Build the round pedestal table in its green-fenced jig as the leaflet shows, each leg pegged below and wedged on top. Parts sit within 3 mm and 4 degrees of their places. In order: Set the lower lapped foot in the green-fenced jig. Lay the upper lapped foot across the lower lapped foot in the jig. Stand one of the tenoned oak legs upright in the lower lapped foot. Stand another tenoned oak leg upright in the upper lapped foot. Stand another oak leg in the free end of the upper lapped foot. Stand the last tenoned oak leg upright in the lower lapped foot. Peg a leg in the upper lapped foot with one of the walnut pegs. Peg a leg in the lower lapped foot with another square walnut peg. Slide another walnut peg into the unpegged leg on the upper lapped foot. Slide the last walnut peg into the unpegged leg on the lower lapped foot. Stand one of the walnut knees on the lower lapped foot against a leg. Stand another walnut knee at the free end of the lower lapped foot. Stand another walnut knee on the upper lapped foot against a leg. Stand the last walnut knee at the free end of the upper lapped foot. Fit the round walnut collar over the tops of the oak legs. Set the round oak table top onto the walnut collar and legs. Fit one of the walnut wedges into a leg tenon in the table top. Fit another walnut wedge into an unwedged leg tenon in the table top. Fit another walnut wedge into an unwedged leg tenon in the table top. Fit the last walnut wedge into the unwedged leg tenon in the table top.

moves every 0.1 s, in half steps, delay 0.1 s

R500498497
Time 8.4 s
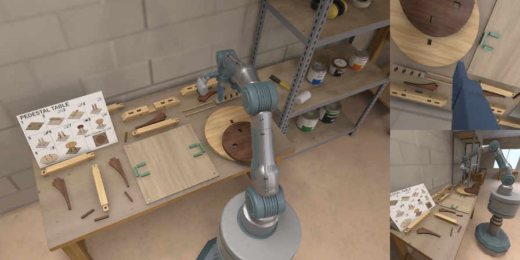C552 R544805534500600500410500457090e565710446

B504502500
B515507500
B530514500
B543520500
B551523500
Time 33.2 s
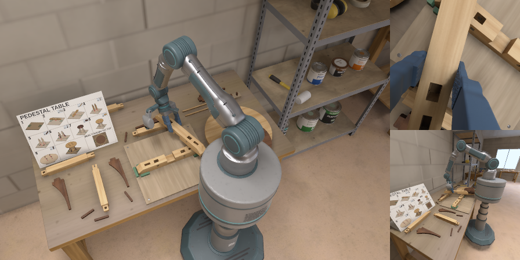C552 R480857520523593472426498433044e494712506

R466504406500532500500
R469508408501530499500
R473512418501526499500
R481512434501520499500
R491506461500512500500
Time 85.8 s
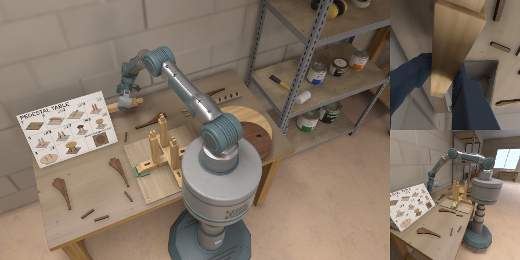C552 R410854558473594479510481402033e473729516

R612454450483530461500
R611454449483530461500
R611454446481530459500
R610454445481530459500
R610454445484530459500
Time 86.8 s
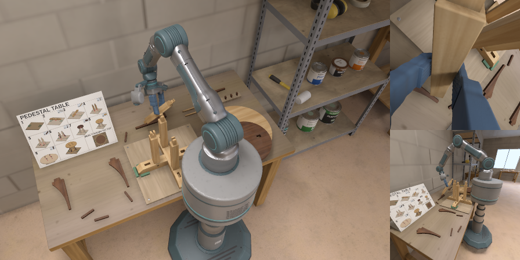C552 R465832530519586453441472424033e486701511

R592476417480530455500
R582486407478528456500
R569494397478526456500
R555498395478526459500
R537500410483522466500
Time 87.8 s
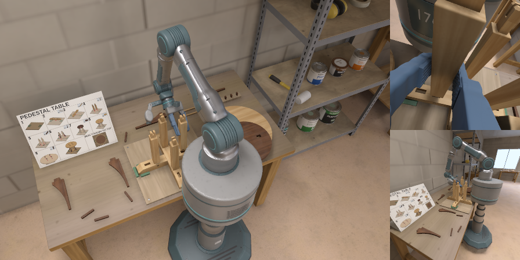C552 R493828493536553423409500458033e488704515

R501496499
hold
R501504499
R503516497500498500500
R503520497
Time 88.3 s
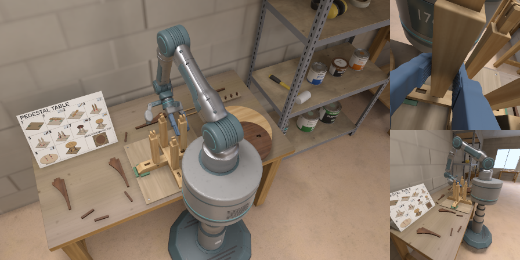C552 R493828493536553423409500458033e488705515

R501518499503498500500
R501518499
R501522499
R501528499
R501530499
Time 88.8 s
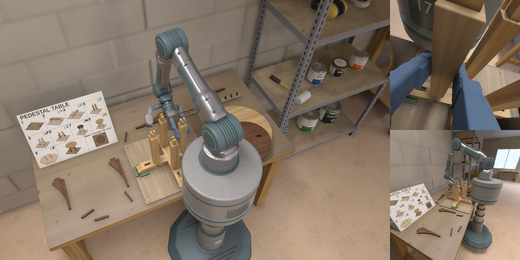C552 R493834493537553424410500456033e486709516

R501522499
hold
hold
R501502499500500500515
hold
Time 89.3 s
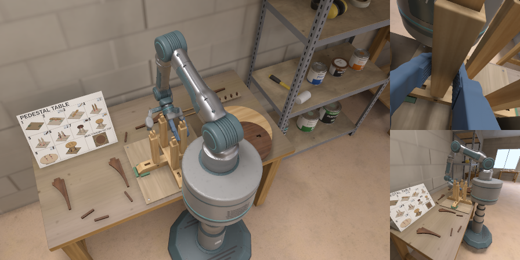C552 R493838493537553424410500456033e485713518

hold
hold
hold
hold
R500494503
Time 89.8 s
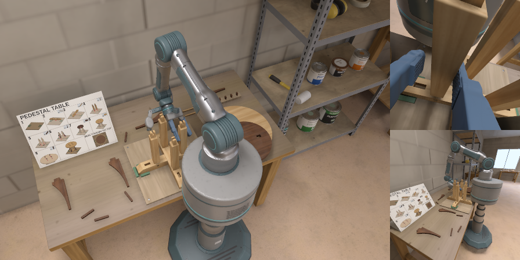C552 R493839493537553424410501456048e484714518

R490482516
R478470534501500501500
R470466554501496504500
R467474571503492508500
R459502588509478520500
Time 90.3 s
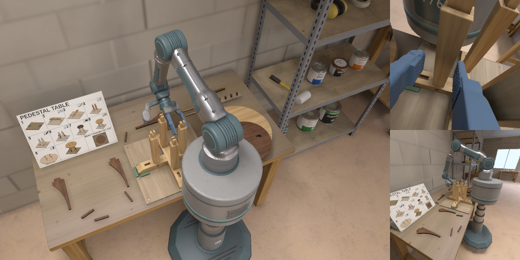C552 R488834501538554425411499455048e485712517

R450532594516466532532
R430554574520458539500
R410562549522456544500
R396564524522456544500
R388564509522458544500
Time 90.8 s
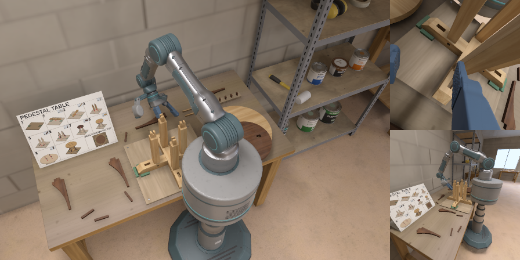C552 R470844521538575447433483428080e479715515

R384564499520458542500
R383564492520458542500
R382562489520460542500
R382560486520462542500
R382558486519462541500
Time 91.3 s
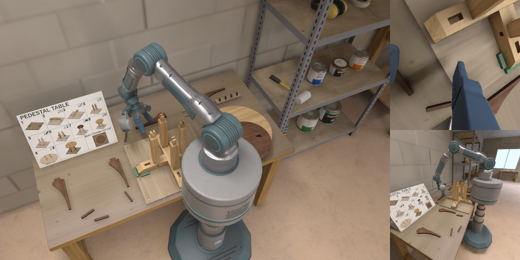C552 R440861520523594473471480406080e465719504

R388554486517462539500
R406546487516468532500
R432532490513476527500
R465516493507488515500
R489504497
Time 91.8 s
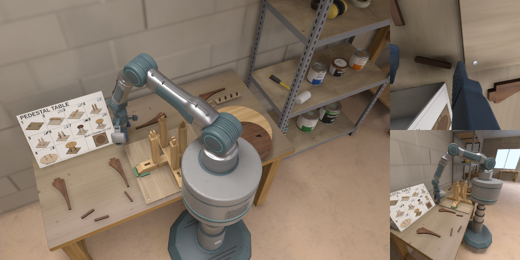C552 R416872518502599489502489401080e456726496

hold
hold
hold
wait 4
R503514500501500501500
R503532500
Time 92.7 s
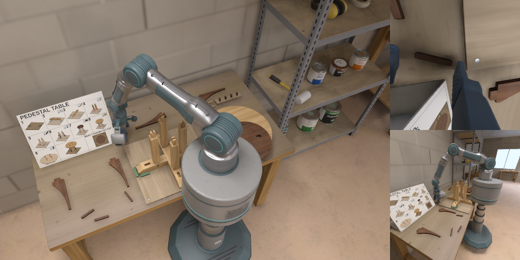C552 R416873518501599490502490401080e456727496

R503536500
R501524501
R503510500
hold
hold
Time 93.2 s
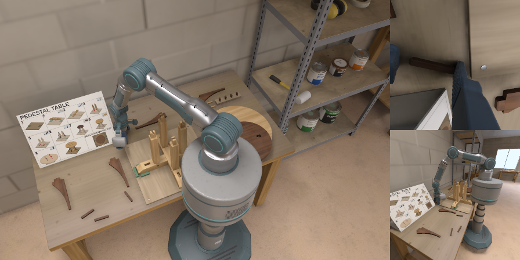C552 R416880518500600490503490401080e455732497

R501498499501500501482
hold
hold
hold
hold
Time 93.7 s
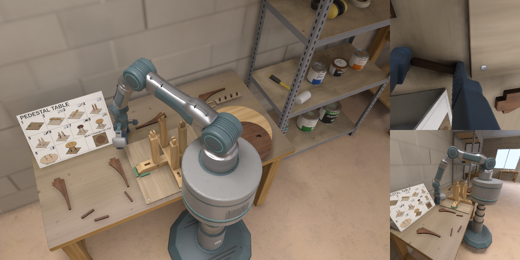C552 R416880518500600491503491400067e454732496

R503498500500500500493
R503498500500500500504
hold
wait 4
R503474500499498501500
R507452501499494501500
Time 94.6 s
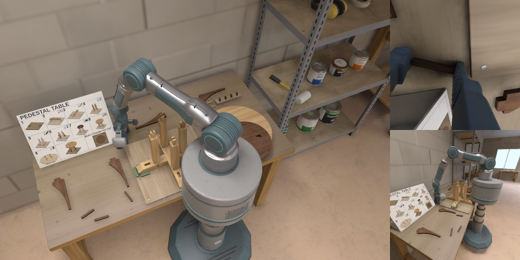C552 R416880518500600491503491400067e454732496

R526446514496472499500
R546456525493448499500
R558468535490432499500
R563474536489428500500
R565478533489426500500
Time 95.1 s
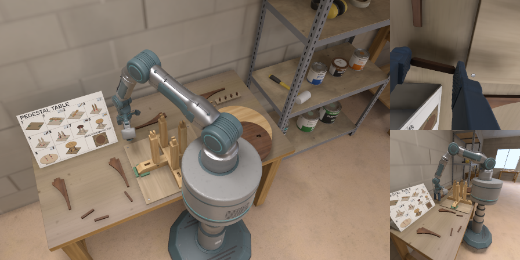C552 R423869523503599487534487407067e460724500

R568478533490426499500
R573478529492426500500
R577480519493426502500
R585482505496426504500
R593484490499426507500
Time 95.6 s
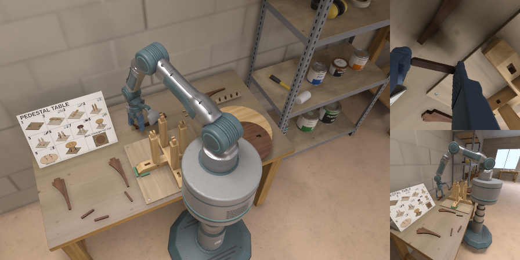C552 R441865530513598483584480450067e468719507

R600490472500428508500
R601494462503430508500
R586500461503442508500
R565502468503458508500
R537500483501478504500
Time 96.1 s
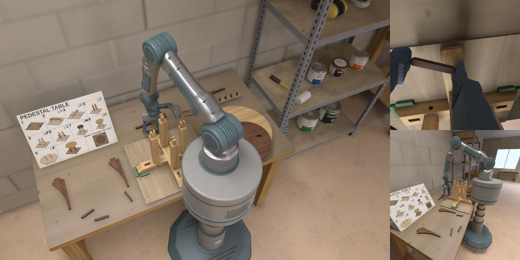C552 R465863524512599492599488509067e475708507

hold
R501498499
hold
hold
hold
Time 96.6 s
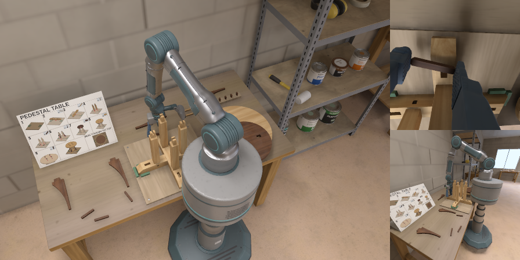C552 R469863522511599494598490518067e477707508

R500506497
R499514499
R499516499
R500512500
hold
hold
